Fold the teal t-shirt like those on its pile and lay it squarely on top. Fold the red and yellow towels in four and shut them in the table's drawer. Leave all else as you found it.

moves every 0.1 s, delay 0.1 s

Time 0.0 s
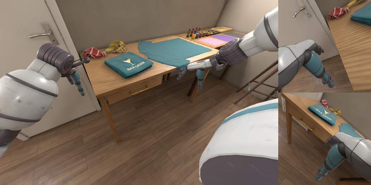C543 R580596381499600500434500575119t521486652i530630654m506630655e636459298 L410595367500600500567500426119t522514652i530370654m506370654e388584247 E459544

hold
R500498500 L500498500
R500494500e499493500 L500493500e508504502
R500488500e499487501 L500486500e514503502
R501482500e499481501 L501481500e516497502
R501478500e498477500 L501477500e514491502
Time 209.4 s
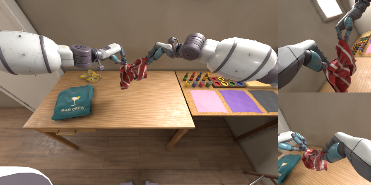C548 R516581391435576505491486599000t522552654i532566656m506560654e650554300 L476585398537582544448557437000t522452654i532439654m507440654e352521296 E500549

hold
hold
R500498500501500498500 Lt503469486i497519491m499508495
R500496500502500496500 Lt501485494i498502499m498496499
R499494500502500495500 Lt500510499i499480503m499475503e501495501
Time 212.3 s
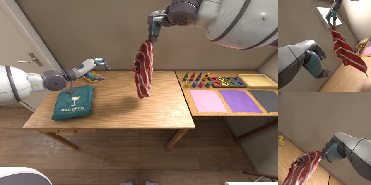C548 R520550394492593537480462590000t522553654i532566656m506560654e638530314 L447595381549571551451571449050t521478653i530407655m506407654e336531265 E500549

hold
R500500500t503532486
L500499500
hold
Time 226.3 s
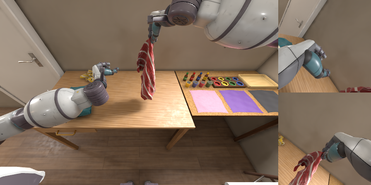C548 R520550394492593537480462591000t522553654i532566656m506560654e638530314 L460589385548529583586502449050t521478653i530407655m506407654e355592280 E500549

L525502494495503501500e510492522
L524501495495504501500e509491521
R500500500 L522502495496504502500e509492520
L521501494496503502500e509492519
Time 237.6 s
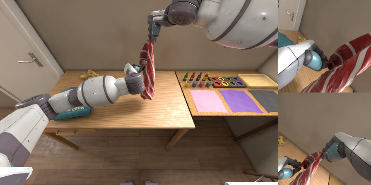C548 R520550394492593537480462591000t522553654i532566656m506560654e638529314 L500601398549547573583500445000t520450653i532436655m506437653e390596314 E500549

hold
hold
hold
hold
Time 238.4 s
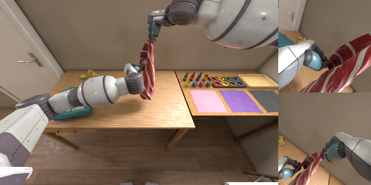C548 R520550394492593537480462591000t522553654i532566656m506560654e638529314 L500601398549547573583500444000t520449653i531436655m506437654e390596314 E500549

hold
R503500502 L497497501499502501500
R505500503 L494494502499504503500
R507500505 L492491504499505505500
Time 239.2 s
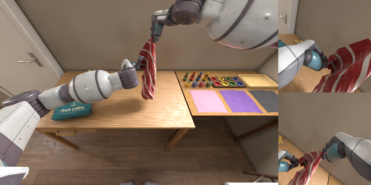C548 R523550396492593537480462591000t522553654i532566656m506560654e640530312 L497597400552553567578504437000t520449653i531436655m506437653e384590314 E500549

R510501508 L492487507497509507500
R510501509 L492486508497509507500
R512501510 L492484509497509507500
R512502511e505499495 L493485509497510508500e487475500
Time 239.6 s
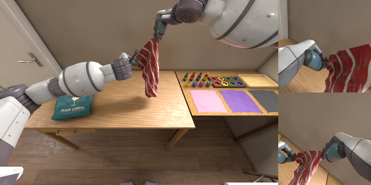C548 R528551400493593536480464591000t522553654i532566656m506560654e641531311 L494591403553562558568510427000t520449653i531436655m506437654e378581314 E500549

R512501511 L493484511497510508500e488473501
R513501512 L495483512497510508500
R513502512499500500500 L495484512496511509500
R513503513 L498483513497511510500
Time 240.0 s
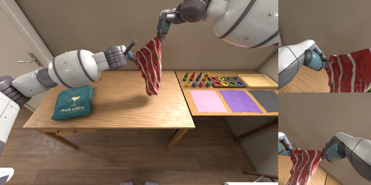C548 R533551405493593536480464591000t522553654i532566656m506560654e643531309 L491586407553570547555513418000t520449653i531436655m506437654e373571314 E500549

R514503514 L500481514499510511500
R514505516500501500500 L502480515500509512500
R515506517 L503479515500509513500e506474512
R514507517 L505479516501509513500e508473512
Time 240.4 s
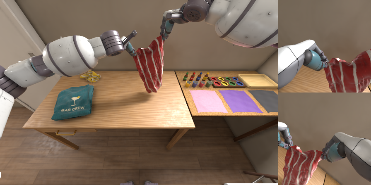C548 R539553411493593535481465591000t522553654i532566656m506560654e644532308 L491578413547579539541520411000t520449653i531436655m506437654e373562317 E500549

R514509518 L505480518501508513500e510474512
R513508518500501500500 L506480518501508512500
R513508518 L507482517500509512500
R512509518 L506485517500509512500
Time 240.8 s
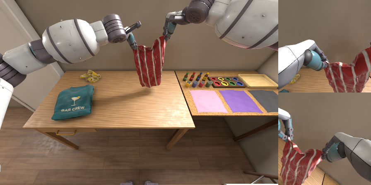C548 R544555417493594535481465592000t522553654i532566656m506560654e644534308 L492571419537586535527526407000t519449653i531436655m506437654e377551323 E500549

R511508518500500500500 L506486517501508512500
R509506517 L505490516501507511500
R507505516e496498504 L505492515501507510500
R506504515500501500500e496498505 L504494514502507509500
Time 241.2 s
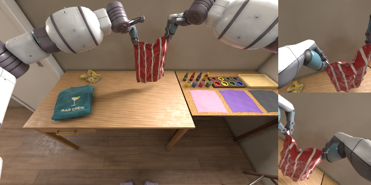C548 R548559426493594534481465592000t522553654i532566656m506560654e643536308 L494566426525592531510529405000t519448653i531436655m506437654e383544327 E500549

R506504514 L503495514502506509500
R505505513 L503498513502505508500e509490506
R505504514 L503495513502505507500
R505502513 L503495511502505507500
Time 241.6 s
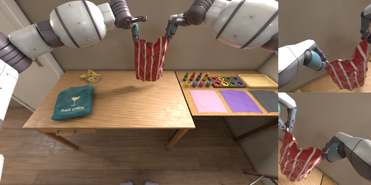C548 R551561431493594534482466592000t522553654i532566656m506560654e642536310 L496564432516594531498532405000t519448653i531436655m506437654e387540330 E500549

R504505512500501499500 L502499510502504507500
R502503511 L502499510502504506500
R501502511 L502498509502504505500
R501502510 L501500508502503505500
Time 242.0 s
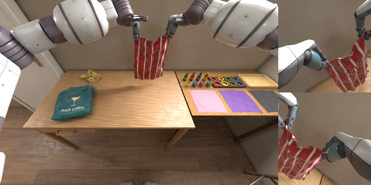C548 R552562436494594534483466592000t522553654i532566656m506560654e640536312 L496563436509594533489534406000t519448653i531436655m506437654e390537332 E500549

R502502508 L501500507501502504500
L502500504501502503500
R501500501 L501499502
hold
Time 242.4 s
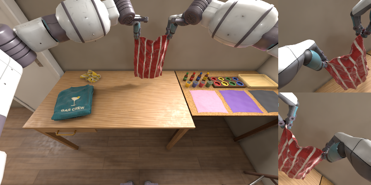C548 R553563439494594534483466592000t522553654i532566656m506560654e639537313 L497563438506594534485534407000t519448653i531436655m506437654e393536333 E500549

hold
hold
hold
hold
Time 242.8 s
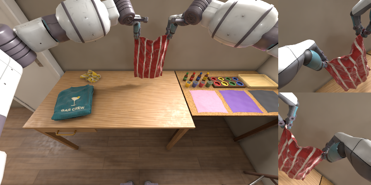C548 R553563439494594534483466592000t522553654i532566656m506560654e639537313 L497563439506594534484535407000t519448653i531436655m506437654e393536333 E500549

hold
hold
hold
hold
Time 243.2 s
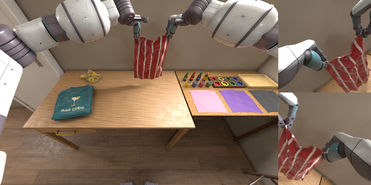C548 R553563439494594534483466592000t522553654i532566656m506560654e638537313 L497563439506594534484535407000t519448653i531436655m506437654e393536333 E500549

hold
hold
hold
hold
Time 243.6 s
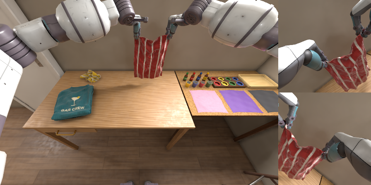C548 R553563439494594534483466592000t522553654i532566656m506560654e639537313 L497563439506594534484535407000t519448653i531436655m506437654e393536333 E500549

hold
hold
hold
hold
hold
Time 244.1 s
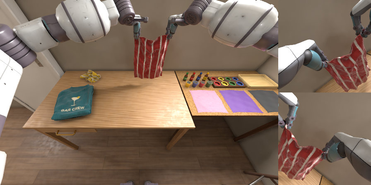C548 R553563439494594534483466592000t522553654i532566656m506560654e639537313 L497563439506594534484535407000t519448653i531436655m506437654e393536333 E500549

hold
hold
R501509500499500500500 L499509499499500500500
R503518500 L499518499e498506499
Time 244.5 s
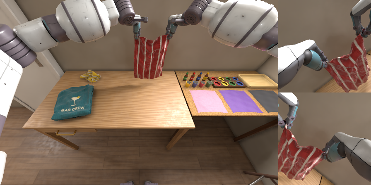C548 R553563439494594534483466592000t522553654i532566656m506560654e639537313 L497563439506594534484535407000t519448653i531436655m506437654e393536333 E500549

R504526500 L498526500499500500500e497510499
R504526500499500500500 L498526500499500500500e497511499
R503526499 L497527499e497512498
R503527498498500500500 L497527498499500500500
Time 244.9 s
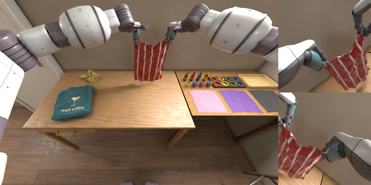C548 R554573439494594532483467593000t522553654i532566656m506560654e639540313 L496573438506594532484533407000t519448653i531436655m506437654e392539332 E500549

R502526496e502507498 L496526497498500500500
R501525494498500500500e503506497 L497526494
R501524486e506507493 L498523486498500501500
R500521476498500499500 L499520476498500501500
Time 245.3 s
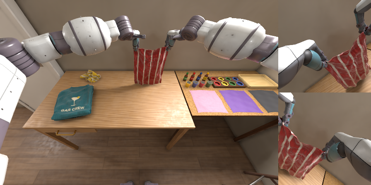C548 R555584437494595530483469594000t522553654i532566656m506560654e640544312 L494584436506595530484531406000t519448653i531436655m506437654e390544331 E500549

R500519466498500499500 L500518466
R500519460 L501521460498500500500e486509491
R500521462497500500500 L500523461497500501500
R501523466496500499500 L500522466496500501500
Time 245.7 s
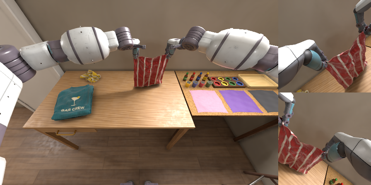C548 R555592423495596528483471594000t522553654i532566656m506560654e646547306 L494593423505596528484529406000t519448653i531436655m506437654e386549328 E500549

R500527469495500499500e510504487 L500526469495500501500
R500528470496500499500e509505488 L500529471495500501500
R500528470496500499500e508506488 L500528471496500501500
R500529470495500500500e507508488 L501528470496501501500
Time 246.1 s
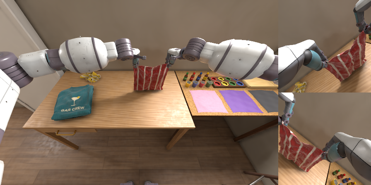C548 R555603410496597523483476596000t522553654i532567656m506560654e650550299 L495603409504597523484523404000t519448653i531436655m506437654e382553325 E500549

R500527471496500500500e507507489 L500528470496500501500
R500527471496500499500 L500528471496500501500
R499527472495500499500 L500528472495500501500e496510496
R499524474494500499500 L500523474494500501500e497506496
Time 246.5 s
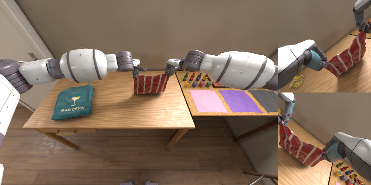C548 R555614397497598518482482597000t522553654i532567656m506560654e653553295 L495615397503598518484518403000t519448653i531436655m506437654e379558323 E500549

R500523475493500499500 L500522475493500501500e499506497
R500524475493500499500 L501524475493500501500e499509498
R501521477494500499500 L500522477494500501500i497523489e499508498
R500519479495500499500 L500519479495500501500e499506498
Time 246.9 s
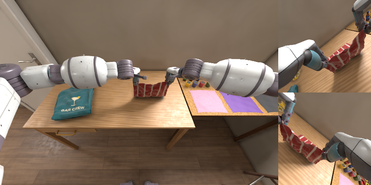C548 R555624387498600509483491598000t522553654i532567656m506560654e655555292 L495624386502600510484510402000t519448653i531436655m506437654e379562321 E500549

R499517481495500499500 L500517481495500501500
R500517482495500499500 L500517482495500501500
R500514484495500499500 L500515484495500501500
R500513486496500499500 L500512486496500501500
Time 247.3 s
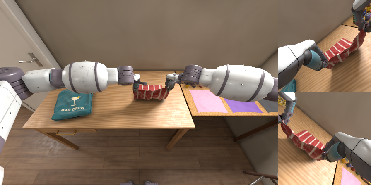C548 R555631379500600503482497598000t522554653i532567656m506560654e656557290 L495632378501600503484503401000t519448653i530435656m506437654e378564320 E500549

R500508491 L501507492
hold
L500500500
hold
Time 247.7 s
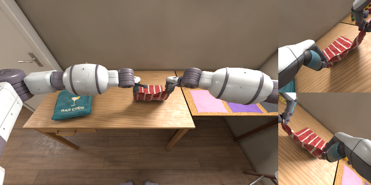C548 R555634376500600500482500598000t522554653i532567656m506560654e656558289 L495634375500600500484500401000t519448653i530435656m506436654e378566320 E500549

hold
hold
hold
hold
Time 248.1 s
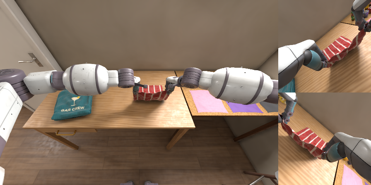C548 R555634376500600500482500598000t522554653i532567656m506560654e656558289 L495634375500600500484500401000t519448653i530435656m506436654e378566320 E500549

hold
hold
hold
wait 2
R500500495499500500500 L500500495499500500500
